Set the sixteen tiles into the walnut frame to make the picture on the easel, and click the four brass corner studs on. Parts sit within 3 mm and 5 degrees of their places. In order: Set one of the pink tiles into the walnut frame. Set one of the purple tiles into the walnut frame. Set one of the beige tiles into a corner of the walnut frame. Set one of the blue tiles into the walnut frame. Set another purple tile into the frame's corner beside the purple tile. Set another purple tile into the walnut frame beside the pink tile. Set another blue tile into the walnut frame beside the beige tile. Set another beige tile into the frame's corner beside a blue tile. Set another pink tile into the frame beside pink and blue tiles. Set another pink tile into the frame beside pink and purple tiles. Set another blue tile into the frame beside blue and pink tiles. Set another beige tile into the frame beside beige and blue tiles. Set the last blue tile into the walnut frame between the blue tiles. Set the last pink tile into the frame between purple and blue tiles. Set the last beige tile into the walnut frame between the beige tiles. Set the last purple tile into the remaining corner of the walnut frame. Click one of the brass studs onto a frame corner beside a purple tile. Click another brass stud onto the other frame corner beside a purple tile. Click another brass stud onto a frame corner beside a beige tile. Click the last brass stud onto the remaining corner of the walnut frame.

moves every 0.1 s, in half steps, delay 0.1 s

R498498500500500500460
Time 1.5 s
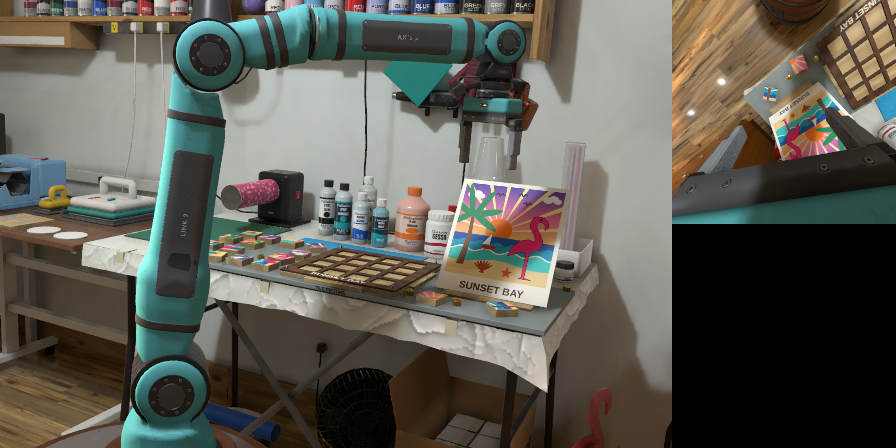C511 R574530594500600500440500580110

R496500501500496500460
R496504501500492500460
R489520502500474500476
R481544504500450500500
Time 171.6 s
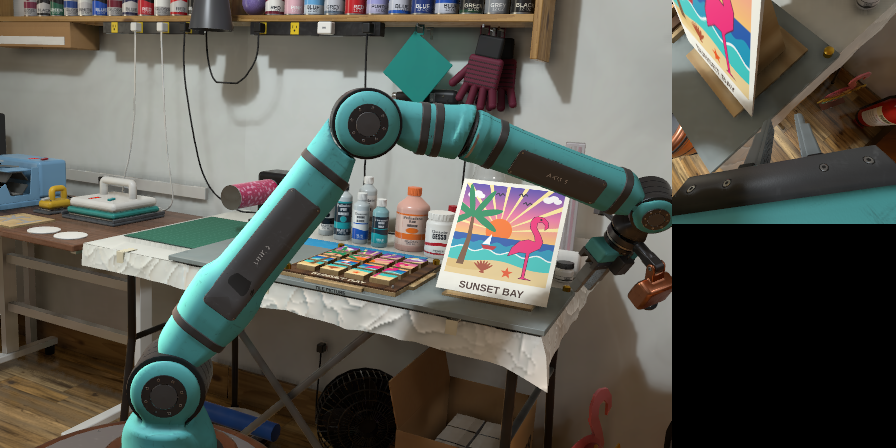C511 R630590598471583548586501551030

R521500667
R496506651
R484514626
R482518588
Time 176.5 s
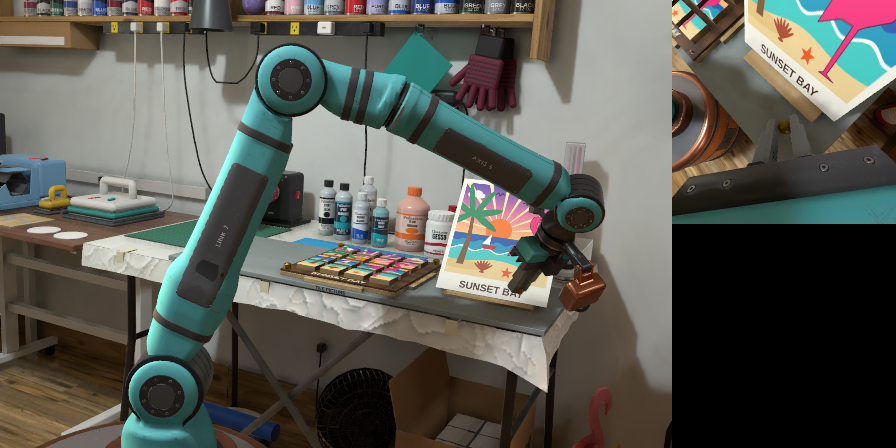C511 R589590586473583549588500548017

R328498545
R332498552500502500500
R336498561
R346498565500502500500
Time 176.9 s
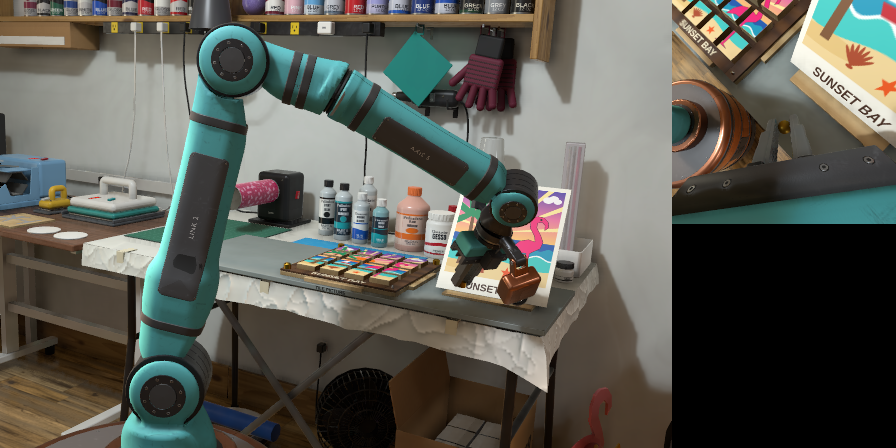C511 R562590593474583550588500547017

R365502561
R389506555
R423510540
R453514526
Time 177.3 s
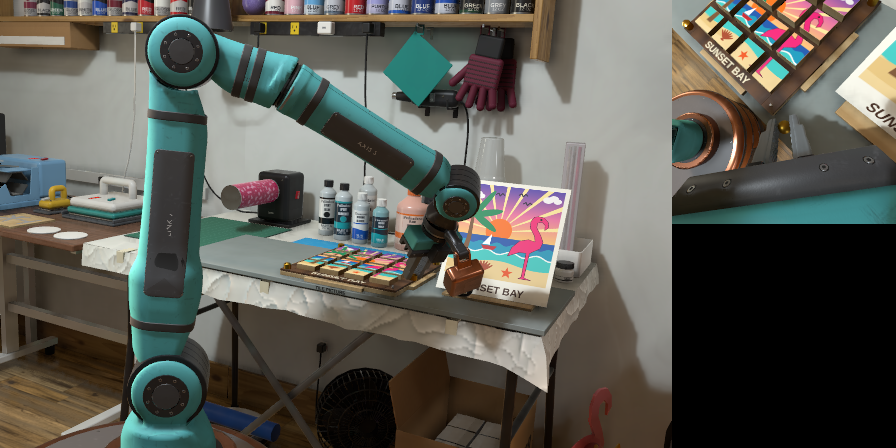C511 R540590603475583550589500546017

R476512513500502500500
R490510506
hold
R498502500500500500500
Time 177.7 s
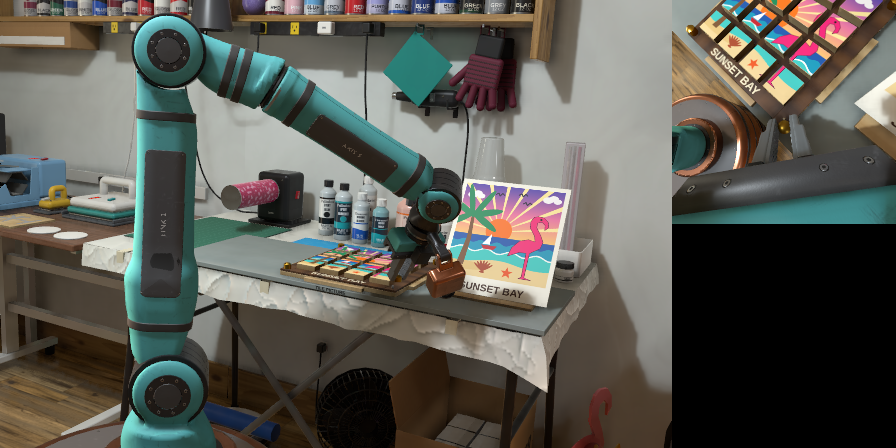C511 R534593606475583550589500545017

hold
hold
hold
R493502511
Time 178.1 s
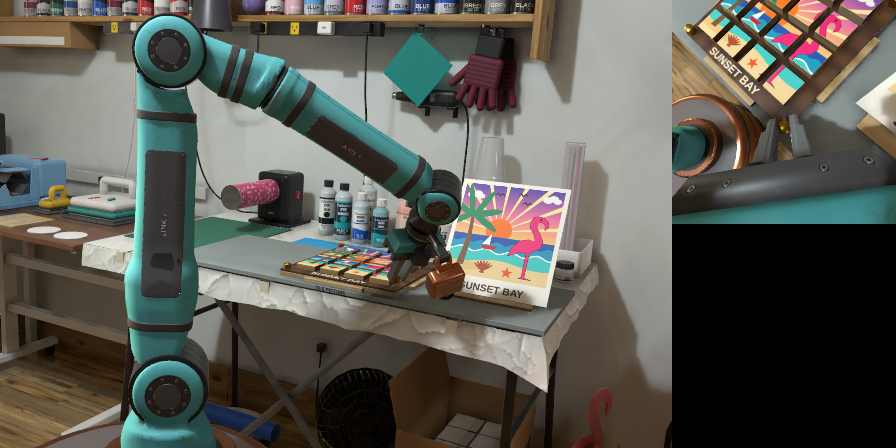C511 R534593606475583550589500545017

R488506518
R487508520
R491510514
R494510507
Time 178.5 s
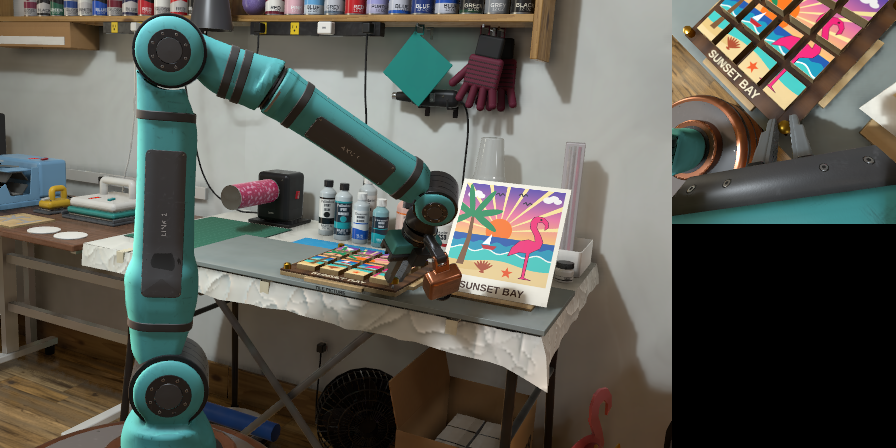C511 R533594609475583550589500545017

R497512503
R498510502
R498508502500500500510
R498504500500500500507
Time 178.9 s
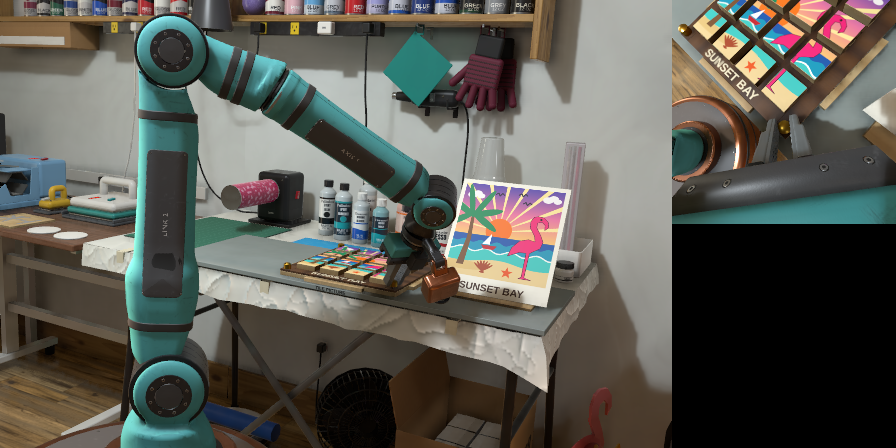C511 R533596609475583550589500545017

R498502500
hold
hold
R501490494
R505482487
